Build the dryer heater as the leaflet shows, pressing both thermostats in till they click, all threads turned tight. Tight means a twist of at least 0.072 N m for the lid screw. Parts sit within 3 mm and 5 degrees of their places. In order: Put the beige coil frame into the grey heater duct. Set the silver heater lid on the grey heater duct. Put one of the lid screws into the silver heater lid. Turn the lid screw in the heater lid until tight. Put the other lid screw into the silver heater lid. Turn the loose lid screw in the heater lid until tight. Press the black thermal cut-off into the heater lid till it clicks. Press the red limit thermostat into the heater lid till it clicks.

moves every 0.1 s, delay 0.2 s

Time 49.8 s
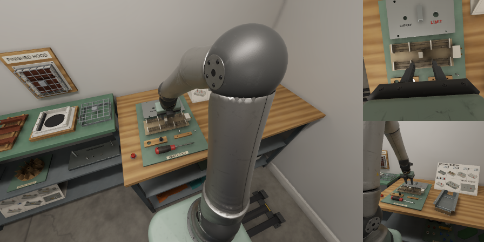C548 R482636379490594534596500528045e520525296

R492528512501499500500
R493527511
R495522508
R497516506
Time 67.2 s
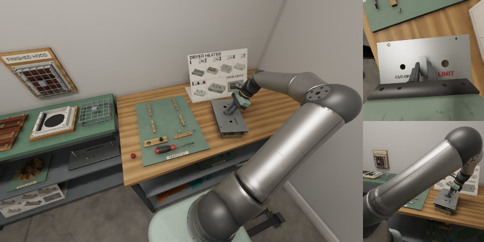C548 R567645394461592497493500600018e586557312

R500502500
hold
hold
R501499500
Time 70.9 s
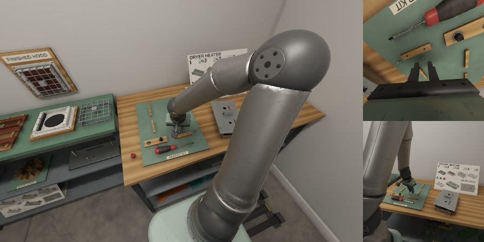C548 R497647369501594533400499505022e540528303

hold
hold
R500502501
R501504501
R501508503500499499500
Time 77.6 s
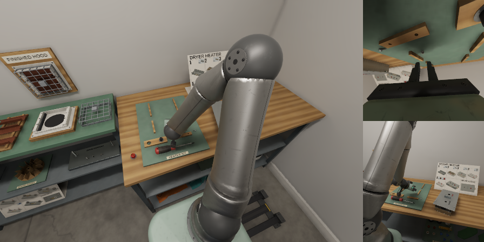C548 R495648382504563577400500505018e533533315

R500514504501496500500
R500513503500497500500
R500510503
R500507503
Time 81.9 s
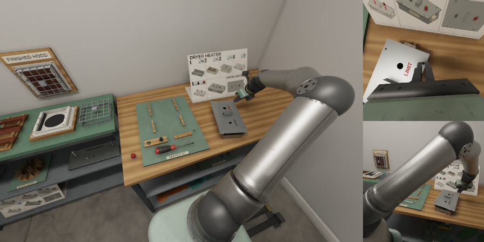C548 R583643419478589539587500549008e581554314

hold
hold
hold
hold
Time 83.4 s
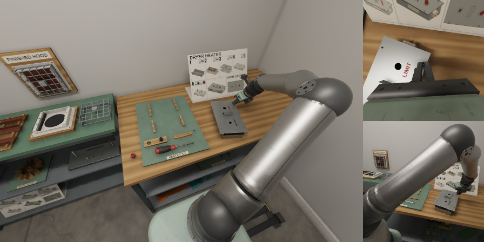C548 R583646418478589539587500549008e582555315

hold
R500501500
R500501500500500500512
hold
hold
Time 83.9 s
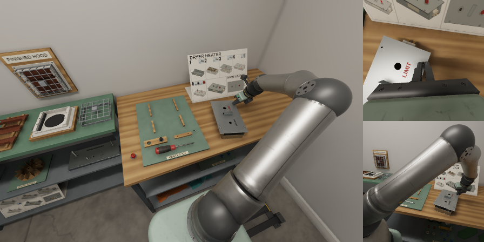C548 R583647418478589539587501549008e582555315

hold
hold
R500499500500498499500
R500497500500494498500
R499497500499485495500
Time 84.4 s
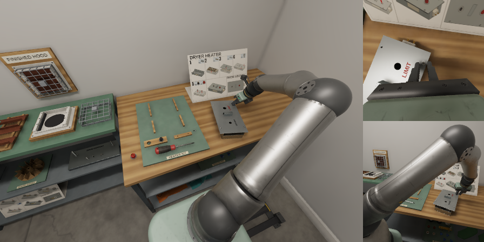C548 R583647418478589539587500550020e582555315

R499497500498476492500
R498498501498468490500
R498498500498463489500
R499499500497462488500
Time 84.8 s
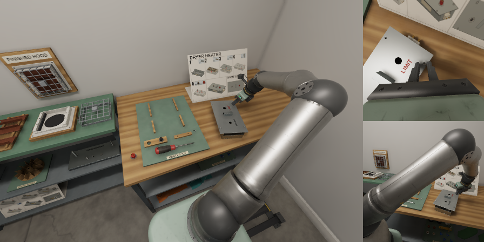C548 R582646418476592531570494571020e582557317

R499499501497462487500
R499499501497462488500
R500499501497463488500
R501499501498463488500e495508512
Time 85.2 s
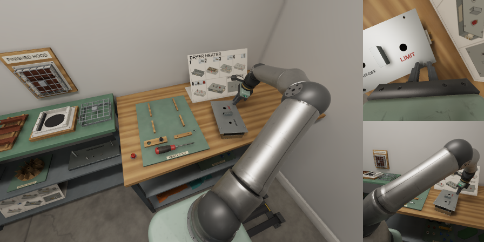C548 R582645418481598512510490599020e581564325

R500499501498463488500
R501499501498468490500
R500499502498475492500
R501501501499485495500
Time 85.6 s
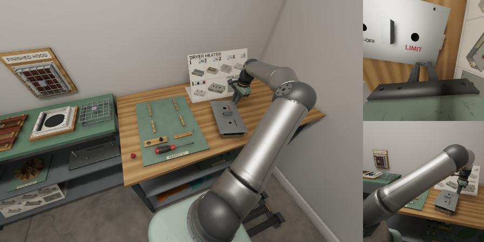C548 R582645419495600502457496590020e579566330

R500502500499494498500
R500501500500498499500
hold
hold
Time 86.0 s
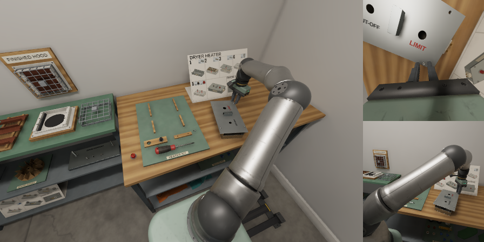C548 R582645419500600500444500583020e578566331

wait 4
R500502500
R500505500
R501507499499499500500
R501506499499503500487
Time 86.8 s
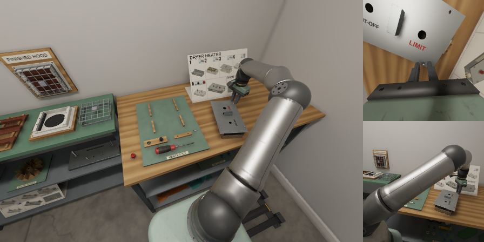C548 R582645419500600501444500583020e578566331

R500503500500523500500
R500501500500543500500
R500501500500552500500
R500501500500554500497e491495502
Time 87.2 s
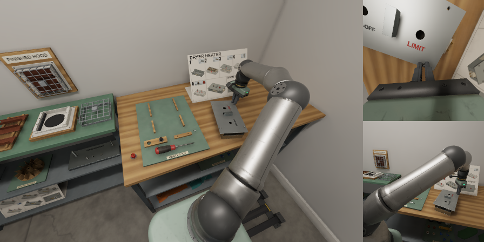C548 R582647419500600500464500593008e576566332

R500501500500554500500
R500501500500554500500
R500501500500554500500
R500501500499554500500
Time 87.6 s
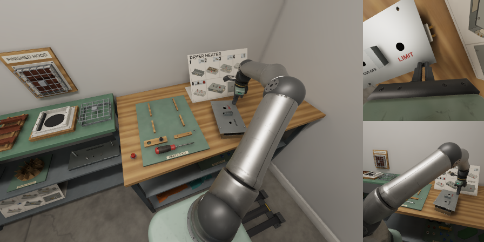C548 R582647419500600500534500594007e572564333

R500501500499554500500
R500501500500554500500e490496503
R500501500500554500500
R500501500500554500500
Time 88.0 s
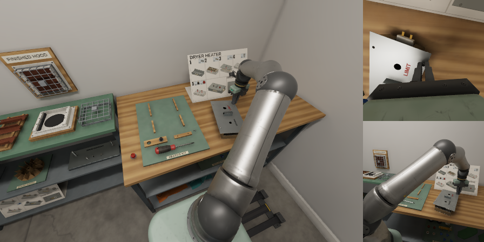C548 R582647419500600500596500530007e566561335

R500501500500554500500
R500501500499554500500
R500501500499554500500
R500501500500553500500e490498504
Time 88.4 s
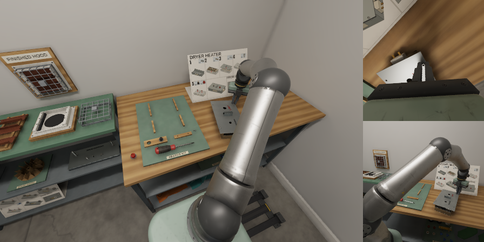C548 R582647419499600500587501450007e560559337

R500501500500553499500
R500501500500554499500
R500501500500554500500
R500501500500554500500
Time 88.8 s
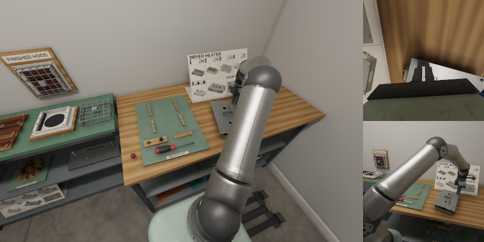C548 R582647419500600500523500403007e554558338

R500501500500554500500e490501505
R500501500500554500500
R500501500500554500500
R500501500499554500500
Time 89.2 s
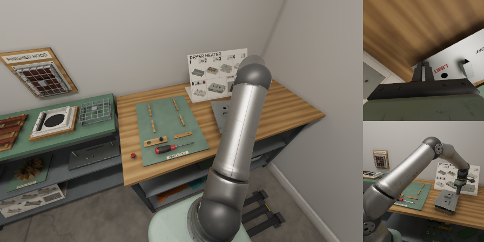C548 R582647419500600500453500411007e551558340

R500501500499553500500
R500501500500550500500
R500501500500531500500
R500501500500511500500
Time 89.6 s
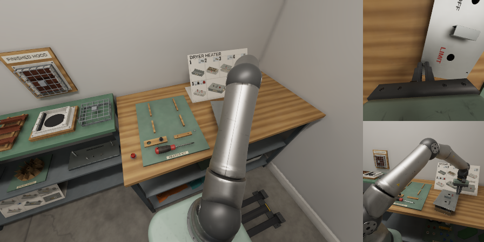C548 R582647419500600500402500482007e544559343

hold
hold
R500501500500478500509
R500501500500456500500e513497495
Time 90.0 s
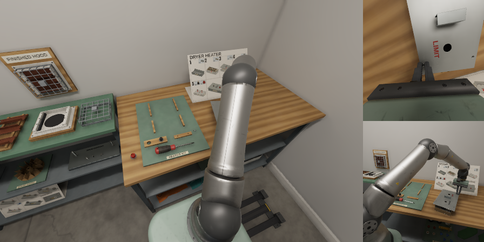C548 R582647419499600500400499502007e543560343

R500500500500448500500
R500499500500448500500
R500500500500449500500
R500500500500449500500
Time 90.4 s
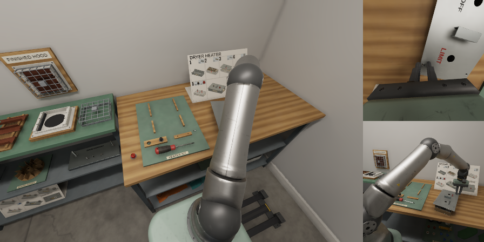C548 R582648419500600500412499452016e547559342

R500500500500449500500
R500500500500449500500
R500500500500448501500e515501494
R500500500500449501500
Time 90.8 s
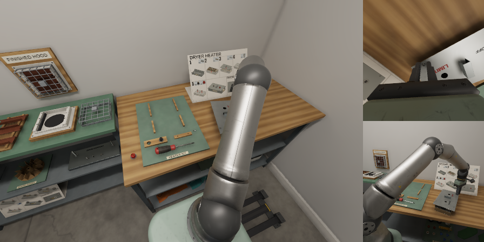C548 R582648419500600500481500402016e553559339

R501500500500449500500
R500500500500449500500
R500500500500449500500
R500500500500449500500
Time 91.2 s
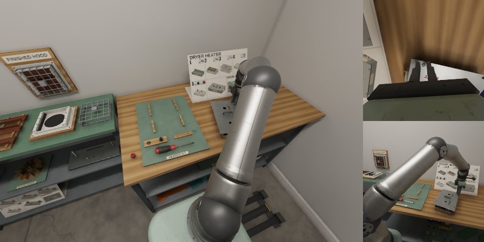C548 R582648419500600500556500417016e558559337

R500500500500449500500e515503495
R500501500500449501500
R500500500500449501500
R499500500500448500500
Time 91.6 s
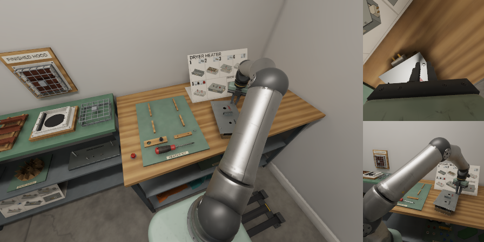C548 R582648419500600500596500471016e563560336

R500500500500448500500
R501501500500449500500
R500500500501449500500
R500500500500449500500
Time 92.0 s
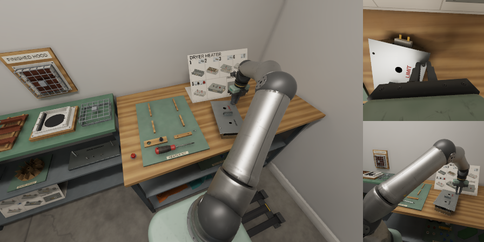C548 R582648419500600499583501555016e569562334

R500500500500449500500e513508497
R500501500500449500500
R500499499500449500500
R499500500500448500500
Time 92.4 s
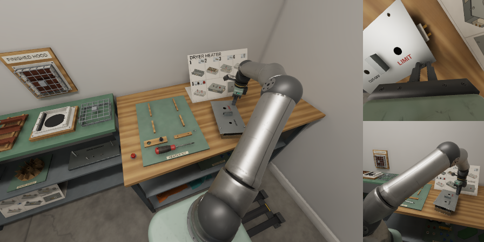C548 R582648419500600500521500598016e574565332

R500501500500448501500
R500500500500456501490
R500500500500492500500e504502499
R500500500500531499500
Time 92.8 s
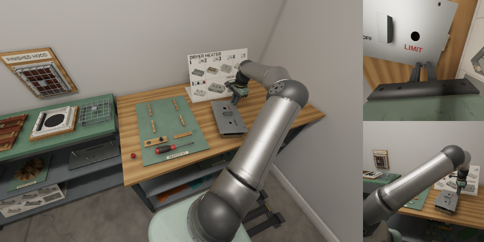C548 R582648419500600500454500589016e577567332

R500500500500548500500
R500500500500551500500
R500500500500552500497
R500500500500552500500
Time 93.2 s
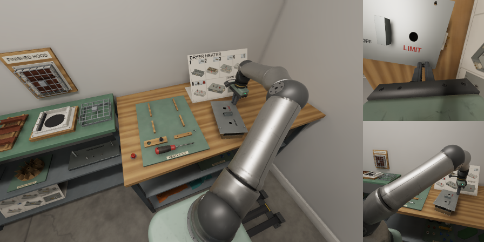C548 R582648419499600500487500599008e575565332

R500500500500551500500e491496503
R500500500499551500500
R500500500499551500500
R500500500500552500500
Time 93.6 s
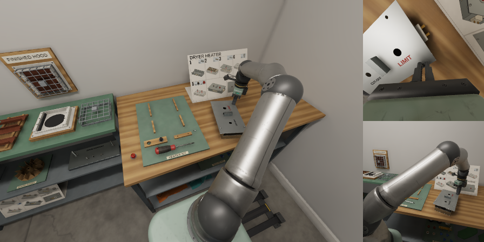C548 R582648419499600500561500579007e570563333

R500500500500552500500
R500500500499551500500
R500500500499551500500
R500500500500551499500e491497503
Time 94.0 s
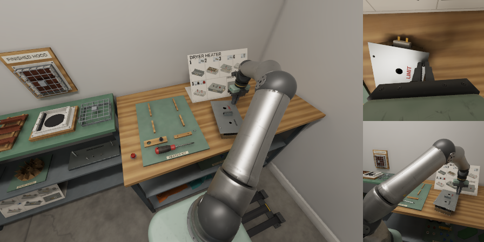C548 R582648419499600500597501523007e566561335

R500500500500551499500
R500500500500551500500
R500500500500551500500
R500500500500552500500
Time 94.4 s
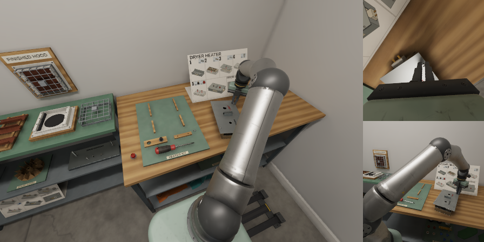C548 R582648419500600500580500440007e560559337

R500500500500552500500
R500500500500551500500
R500500500500551500500
R500500500500551500500
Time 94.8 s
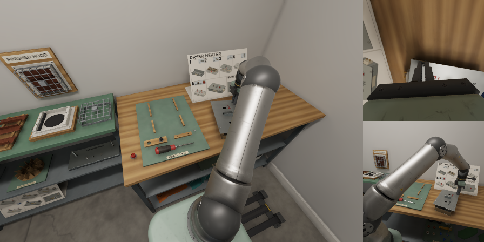C548 R582648419500600500524500403007e555559338

R500500500500551500500e491500504
R500500500499551500500
R500500500499551500500
R500500500500551500500
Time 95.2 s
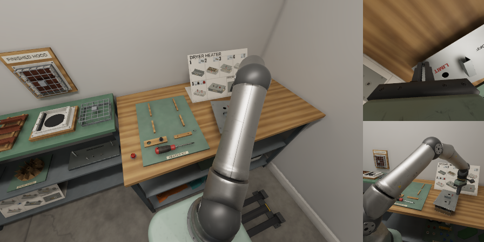C548 R582648419500600500441500419007e549559341

R500500500500551499500
R500500500500548499500
R500500500500530500500
hold
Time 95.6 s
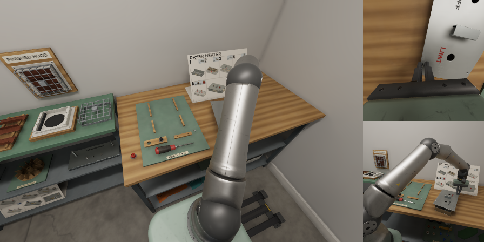C548 R582648419500600500401500483007e544559343

R500500500500501500500
hold
R500500500500497500509
R500500500500479500500
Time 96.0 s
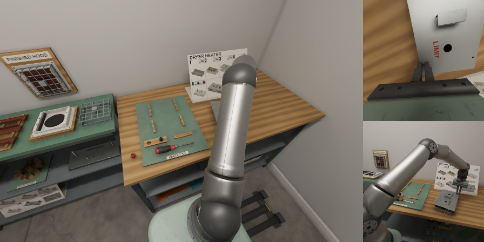C548 R582648419500600500400500501007e543560343

R500500500500459500500e512498495
R500500500500451500500
R500500500500449500500
R500500500500449500500
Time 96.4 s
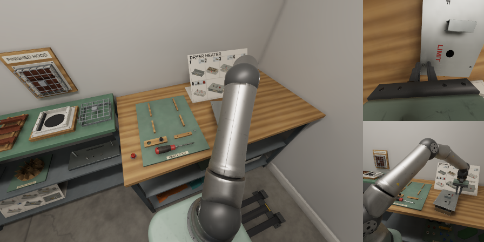C548 R582648419500600500405500470016e546559342

R500500500500449500500
R500500500500449500500
R500500500500450501500
R500500500500449501500
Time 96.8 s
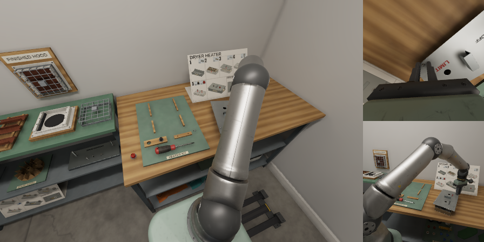C548 R582648419500600500462500408016e551558340

R500500500500449500500e515501495
R500500500500449500500
R501500500500450500500
R500501500500450500500
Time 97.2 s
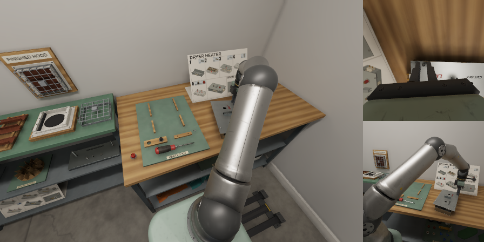C548 R582648419500600500537500407016e557559338

R499501500500449500500
R500500500500449501500
R500500500500450501500
R500500500500449500500
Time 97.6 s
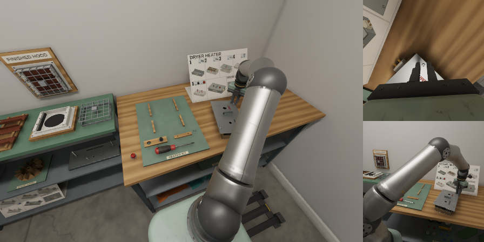C548 R582648419500600500587500451016e561559336

R500500500500449500500e514504495
R500500500500449500500
R501500500500450500500
R499500500500450500500
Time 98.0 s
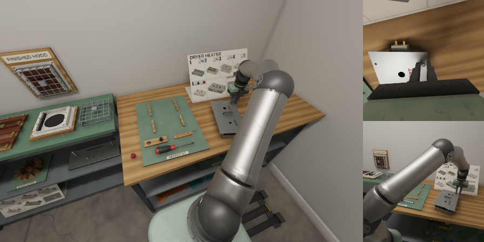C548 R582648419500600500597500525016e566561335

R500500500500449500500
R500500500500449500500
R500500500500449500500e514508496
R500500500500449500500
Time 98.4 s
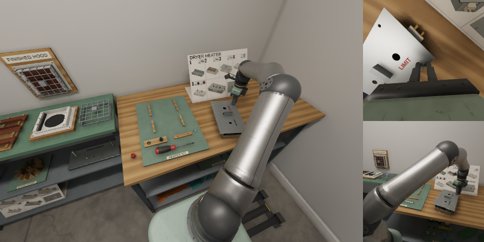C548 R582648419500600500543500590016e572564333

R501500500500450501500
R500500500500449501500
R500500500501456500490
R500501500500492500500
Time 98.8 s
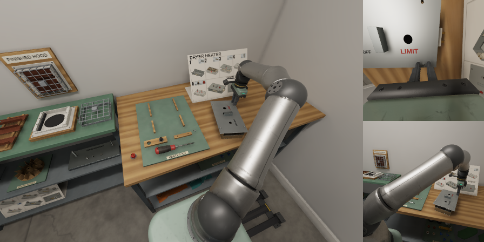C548 R582648419500600499468500595016e577567332

R500500500500531500500
R500500500500548500500
R500500500500551500497e491494502
R500500500500551500500
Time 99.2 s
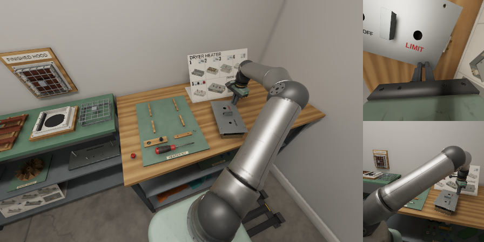C548 R582648419500600500473500596008e575566332

R500500500500551500500
R500500500499551500500
R500500500499551500500
R500500500500551499500
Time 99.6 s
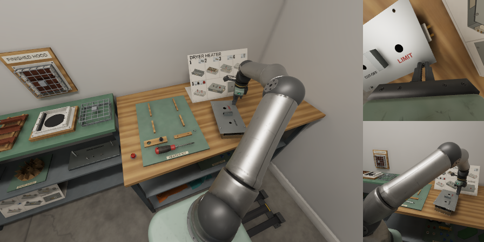C548 R582648419499600500548500588008e571563333

R500500500500551499500e491496503
R500500500500550500500
R500500500500550500500
R500500500500551500500
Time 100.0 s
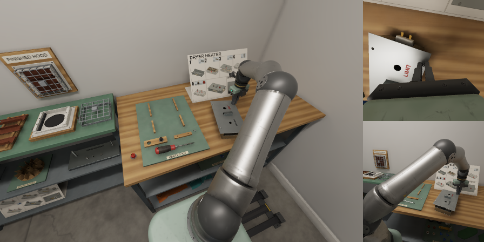C548 R582648419500600500596500529008e566561335

R500500500500551500500
R500500500500551500500
R500500500500551500500
R500500500499550500500
